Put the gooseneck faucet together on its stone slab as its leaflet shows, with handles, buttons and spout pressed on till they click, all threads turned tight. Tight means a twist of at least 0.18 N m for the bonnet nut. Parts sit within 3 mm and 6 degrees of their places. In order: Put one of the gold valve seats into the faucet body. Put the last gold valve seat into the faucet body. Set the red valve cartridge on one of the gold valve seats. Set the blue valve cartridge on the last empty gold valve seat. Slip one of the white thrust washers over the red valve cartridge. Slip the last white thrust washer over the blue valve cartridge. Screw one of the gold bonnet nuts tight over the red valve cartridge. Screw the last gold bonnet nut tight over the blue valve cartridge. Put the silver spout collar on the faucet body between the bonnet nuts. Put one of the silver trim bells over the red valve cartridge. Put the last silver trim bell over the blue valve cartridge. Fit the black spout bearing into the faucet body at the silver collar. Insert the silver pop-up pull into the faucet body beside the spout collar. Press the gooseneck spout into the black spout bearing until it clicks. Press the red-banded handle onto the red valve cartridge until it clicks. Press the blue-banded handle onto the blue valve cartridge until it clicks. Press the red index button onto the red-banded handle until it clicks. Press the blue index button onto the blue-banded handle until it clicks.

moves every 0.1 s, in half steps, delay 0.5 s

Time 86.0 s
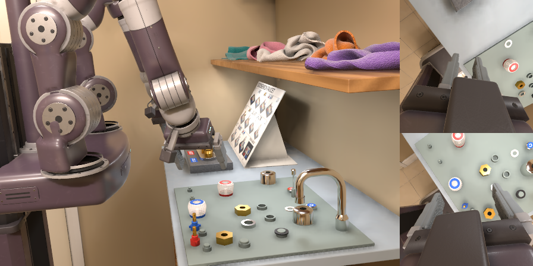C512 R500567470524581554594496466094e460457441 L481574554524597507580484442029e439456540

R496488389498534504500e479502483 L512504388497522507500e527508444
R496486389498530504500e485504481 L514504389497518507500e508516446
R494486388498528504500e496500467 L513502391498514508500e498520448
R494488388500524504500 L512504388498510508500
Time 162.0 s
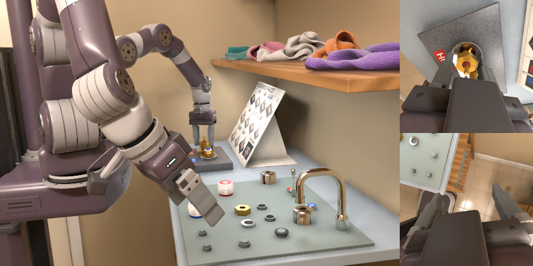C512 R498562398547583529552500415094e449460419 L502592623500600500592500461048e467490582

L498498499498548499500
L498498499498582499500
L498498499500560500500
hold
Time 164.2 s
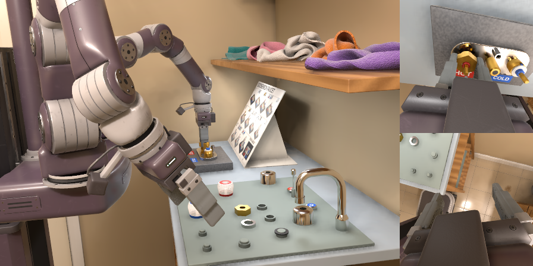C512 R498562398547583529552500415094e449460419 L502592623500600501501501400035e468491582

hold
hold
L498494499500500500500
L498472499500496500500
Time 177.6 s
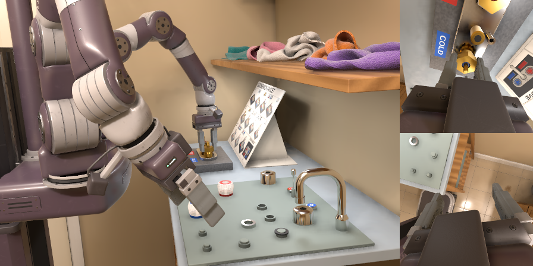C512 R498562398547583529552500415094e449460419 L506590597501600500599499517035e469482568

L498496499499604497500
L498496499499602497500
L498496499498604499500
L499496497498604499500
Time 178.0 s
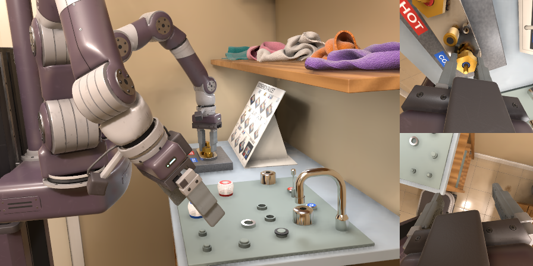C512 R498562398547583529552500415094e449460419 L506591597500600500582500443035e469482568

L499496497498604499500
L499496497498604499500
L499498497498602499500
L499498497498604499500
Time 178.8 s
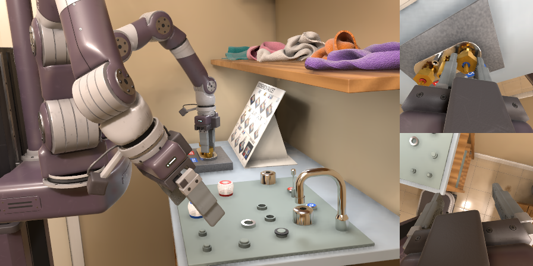C512 R498562398547583529552500415094e449460419 L506591598500600501435501424035e469482568

L499498497498600499500
L499496497498582499500
L499498497498560499513
L499496497498534499500
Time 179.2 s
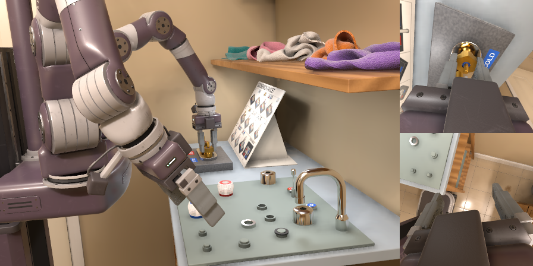C512 R498562398547583529552500415094e449460419 L506591598501600501401501483035e469482568

hold
hold
L499500502499492502500
L497500501499452502500
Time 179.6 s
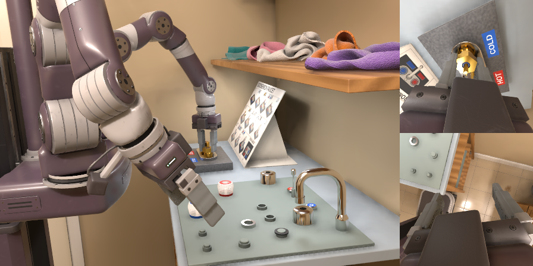C512 R498562398547583529552500415094e449460419 L506591598501600501413500549035e469482568

L498500499500410500500
L498498499500394500500
L498498499500392500500
L497498501500390500500
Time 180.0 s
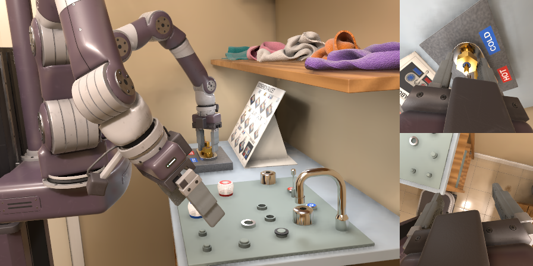C512 R498562398547583529552500415094e449460419 L506590597501600500418501557048e469482568

L497498501501390503500
L500498500501390503500
L500500500500390500500
L498500499500390500500
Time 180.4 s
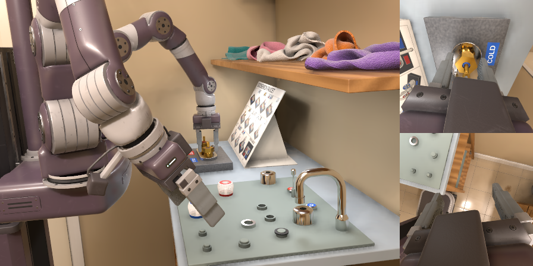C512 R498562398547583529552500415094e449460419 L506591597501600500400501495048e469482568

L498498499500390500500
L498498499500390500500
L498498499500390500500
L498498499500390500500
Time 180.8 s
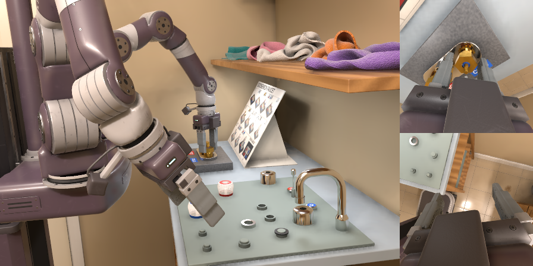C512 R498562398547583529552500415094e449460419 L506591597500600500437500422048e469482568

L500498500499390502500
L499498502499390502500
L497498501500390500500
L498500499500390500500
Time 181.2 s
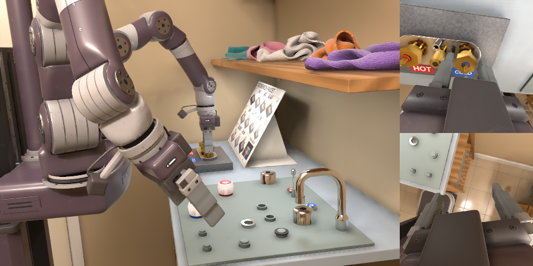C512 R498562398547583529552500415094e449460419 L506591597501600500516500401048e469482568

L498500499500390500500
L498498499500390500500
L498498499500390500500
L500498500500390500500
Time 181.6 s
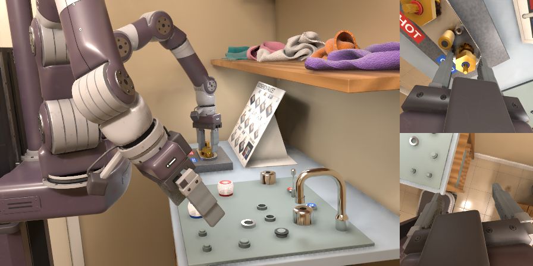C512 R498562398547583529552500415094e449460419 L506590597500600500584500445048e469482569

Re500498500 L500498500499390502500e497506496
L498498499501390503500
L498498499502394501500
L498498499500412500500
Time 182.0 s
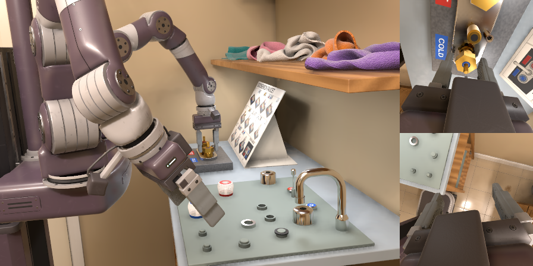C512 R498562398547583529552500415094e449460419 L506591597501600500593499536048e469482569

L497500501500438500500
L499500502500466500500
hold
hold
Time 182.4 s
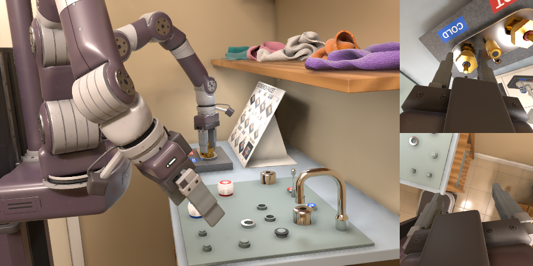C512 R498562398547583529552500415094e449460419 L506590597500600500546500589048e469483568

L498498499500502500475
hold
hold
hold
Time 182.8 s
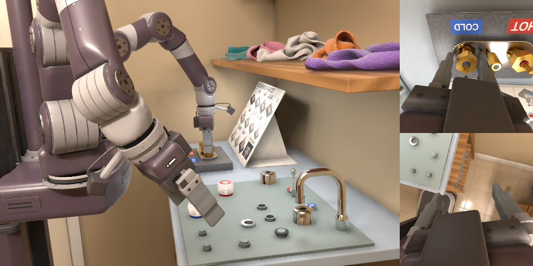C512 R498562398547583529552500415094e449460418 L506591597500600500508500600048e469483568

hold
hold
L498498499501546498500
L498498499501592498500
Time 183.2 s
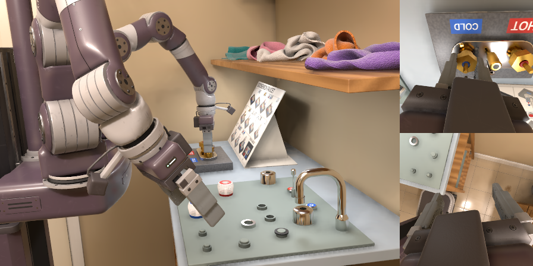C512 R498562398547583529552500415094e449460419 L506591597500600500508500600035e469483568

L498498499500608500500
L498498499500610500500
L498498499499610497500
L498498499499610497500
L498498499500610500500
L498498499500610500500
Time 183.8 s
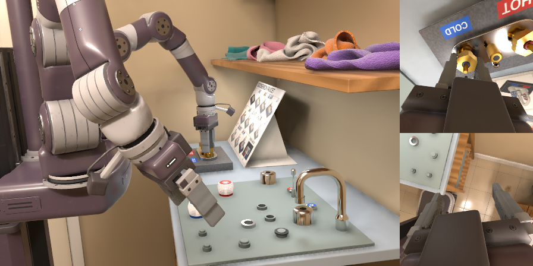C512 R498562398547583529552500415094e449460419 L506591597500600500550500586035e469483568

L500498500499610497500
L500498500498610499500
L500498500498608499500
L500498500499610497500
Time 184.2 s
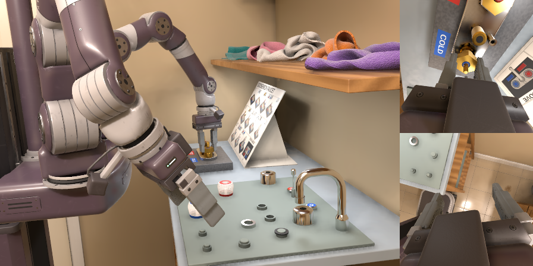C512 R498562398547583529552500415094e449460419 L506591597500600500598500520035e469483568

L500498500499610497500
L500498500499610497500
L500498500499608497500
L501498498498608499500
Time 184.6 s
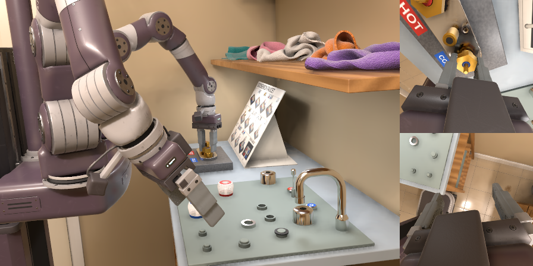C512 R498562398547583529552500415094e449460419 L506591597500600500580500441035e469483568

L501498498498610499500
L501498498496610498500
L501498498496610498500
L501498498498610499500
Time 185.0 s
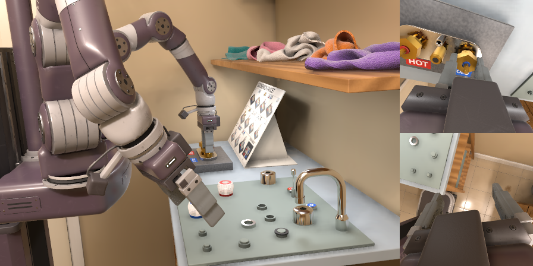C512 R498562398547583529552500415094e449460419 L505591597500600501510501401035e469483568

L499498497498610499500
L499498497498610499500
L499498497497610501500
L499498497497604501500
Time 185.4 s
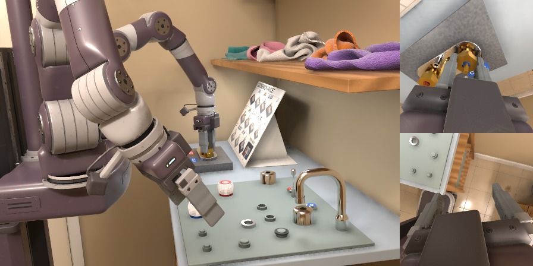C512 R498562398547583529552500415094e449460419 L506591598500600501433501425035e469483568

L499498497497586501500
L499498497497562501513
L499498497497534501500
hold
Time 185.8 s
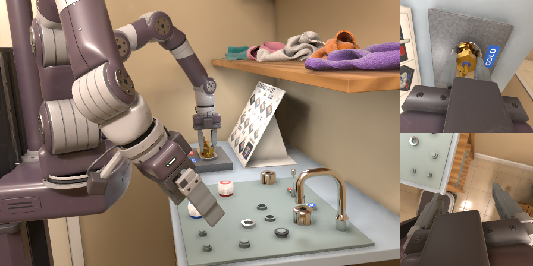C512 R498562398547583529552500415094e449460419 L506591598501600501401501510035e469482568

hold
L496500498500492500500
L497500501500454500500
L498498499500412500500
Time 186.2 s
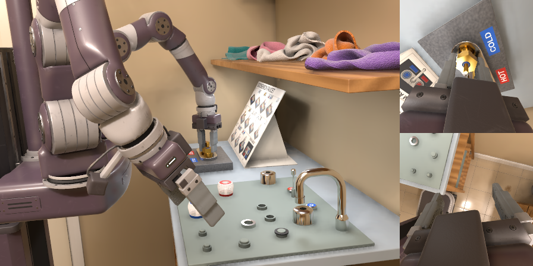C512 R498562398547583529552500415094e449460419 L506591598501600501416500555048e469483568

L498498499500392500500
L498498499500390500500
L497498501499390502500
L497498501499390502500
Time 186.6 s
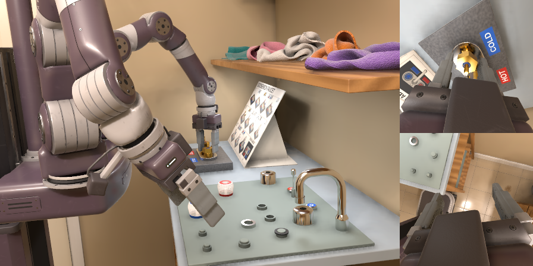C512 R498562398547583529552500415094e449460418 L506591597500600500414500550048e469483568

L498500499500390500500
L498500499500390500500
L498498499499390502500
L500498500499390502500
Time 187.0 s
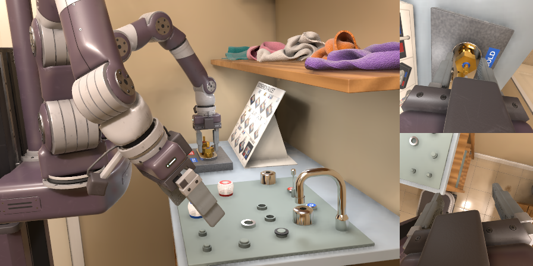C512 R498562398547583529552500415094e449460418 L506591597501600500404501473048e469482568

L500498500502390501500
L498498499502390501500
L498498499500390500500
L498500499500390500500
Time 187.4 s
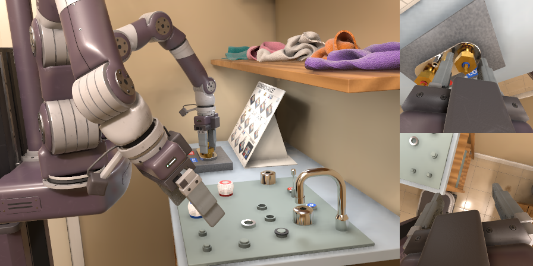C512 R498562398547583529552500415094e449460419 L506591597501600500456500410048e469482568

L497500501500390500500
L498498499500390500500
L500498500500390500500
L500498500500390500500
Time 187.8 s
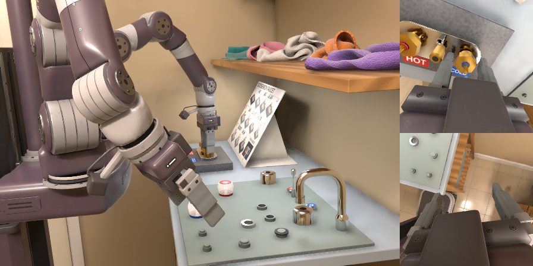C512 R498562398547583529552500415094e449460419 L506591597500600500537500407048e469482568

L498498499500390500500
L498498499500390500500
L497498501500390500500
L497498501500390500500
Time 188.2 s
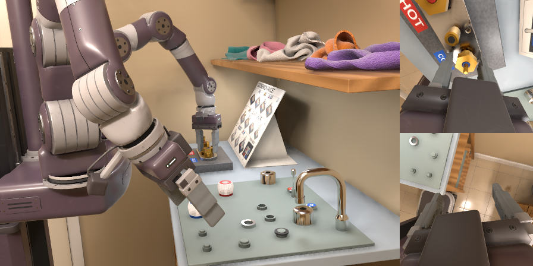C512 R498562398547583529552500415094e449460419 L506591597500600500594500465048e469482568

L500498500500390500500
L500498500500394500500
L498500499500414500500
L498500499500438500500
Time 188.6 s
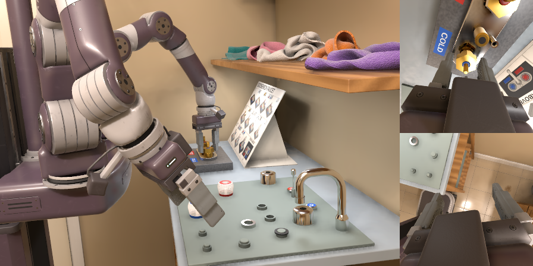C512 R498562398547583529552500415094e449460419 L506591597500600500588500547048e469482568

L498498499500468500500
hold
hold
L499498502500500500475
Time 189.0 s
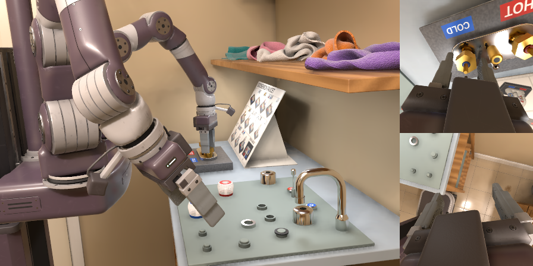C512 R498562398547583529552500415094e449460419 L506591597501600500521500598048e469482568

hold
hold
hold
hold
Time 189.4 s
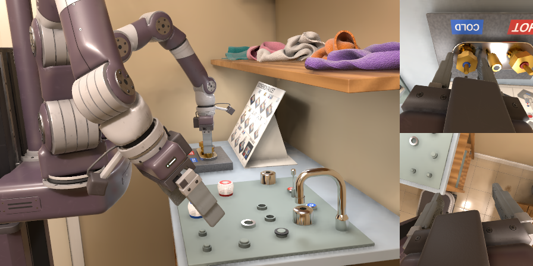C512 R498562398547583529552500415094e449460419 L506591597501600500507500600048e469482568

hold
L498500499500544500500
L498500499500586500500
L498500499500600500500
L498500499500602500500
L498500499500602500500
L498500499501602498500
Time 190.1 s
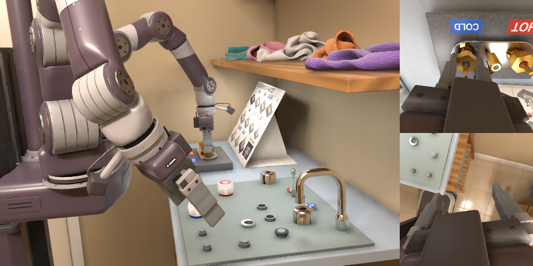C512 R498562398547583529552500415094e449460419 L506591597501600500507500600035e469482569

L498500499499602497500
L498500499498602499500
L500500500498602499500
L500500500499600497500
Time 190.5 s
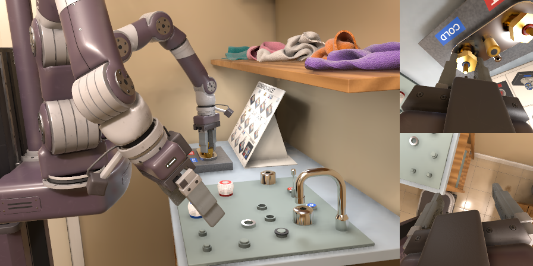C512 R498562398547583529552500415094e449460418 L506591597500600500570500572035e469482568

L500500500498602499500
L500500500498602499500
L500500500498600499500
L500500500498600499500
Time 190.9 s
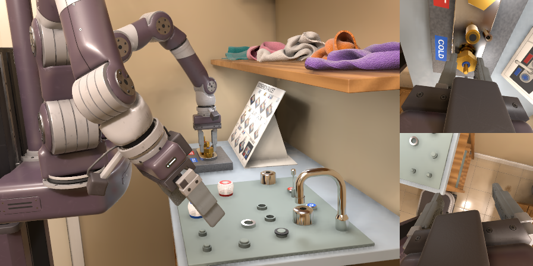C512 R498562398547583529552500415094e449460418 L506591597500600500600500502035e469482568

L500500500496602498500
L500500500496602498500
L501500498498600499500
L501500498498600499500
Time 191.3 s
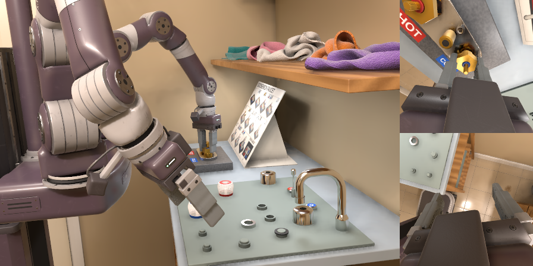C512 R498562398547583529552500415094e449460419 L506591597500600501566501425035e469482568

L501500498497602501500
L501500498497602501500
L501500498497602501500
L499500497497602501500
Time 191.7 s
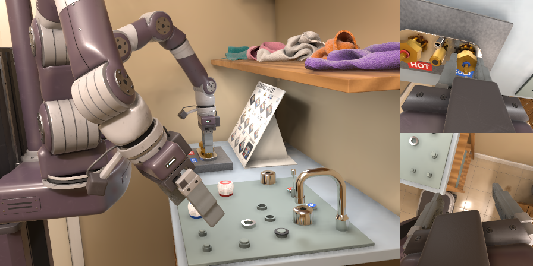C512 R498562398547583529552500415094e449460419 L506591597500600501504501400035e469482568

L499500497497600501500
L499500497497600501500
L499500497497600501500
L499500497497598501500
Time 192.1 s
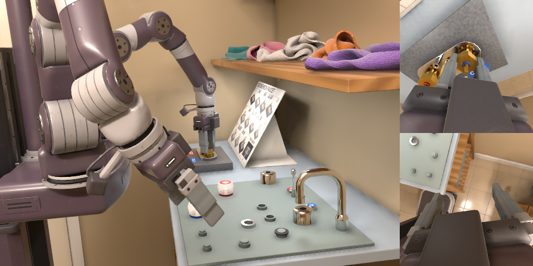C512 R498562398547583529552500415094e449460419 L506591598501600501434501425035e469482568

L499500497497582501500
L499500497499562502513
L499500497500534500500
L498498499498510499500
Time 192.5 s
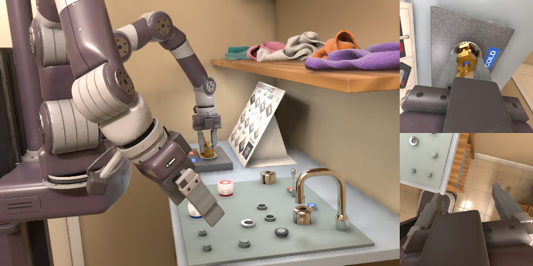C512 R498562398547583529552500415094e449460419 L506591598501600501400501493035e469482568

hold
L497498501500492500500
L498498499500452500500
L500498500499412502500
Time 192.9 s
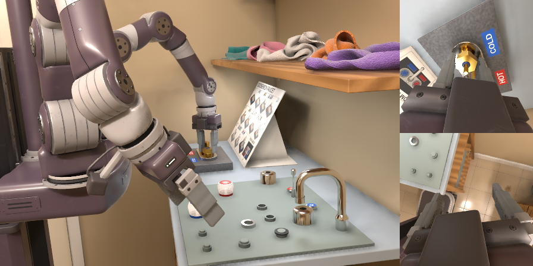C512 R498562398547583529552500415094e449460418 L506591597500600501415500552048e469482568

L500498500499394502500
L498500499500390500500
L498500499500390500500
L497498501502390501500
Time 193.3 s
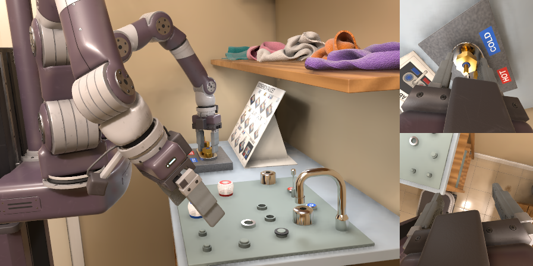C512 R498562398547583529552500415094e449460418 L506591597501600500416501555048e469482569

L497498501501390503500
L498498499499390502500
L500498500500390500500
L498500499500390500500
